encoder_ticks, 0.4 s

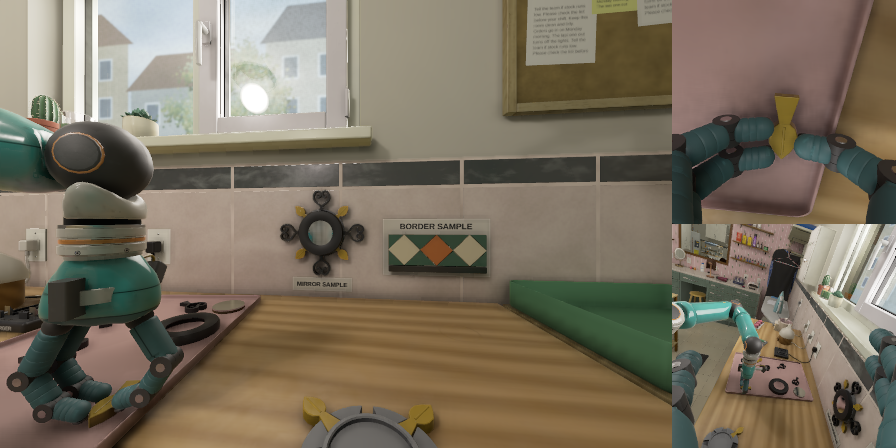R joints 80 60 15 92 130 -85 54, 427 -204 1363, 5 100 -7, 95 -2 32, 126, tips 0 -75 146, 12 74 147, -12 74 147. L joints 76 80 -59 128 -94 84 -13, 389 251 863, 1 0 -100, 19 -98 0, 13, tips 0 16 129, 12 -15 130, -12 -14 131. Torso joints 431. Base. Head 6 0. Camera 192 10 1039, 99 11 0, 11 -99 0
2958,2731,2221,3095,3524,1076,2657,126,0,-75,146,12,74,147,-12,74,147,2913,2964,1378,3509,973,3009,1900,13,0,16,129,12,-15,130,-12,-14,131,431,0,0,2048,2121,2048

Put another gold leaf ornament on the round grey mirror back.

2955,2730,2221,3096,3524,1075,2656,126,0,-75,146,12,74,147,-12,74,147,2946,2963,1389,3516,1005,3034,1926,0,0,12,127,12,-11,128,-12,-10,129,431,0,0,2048,2121,2047
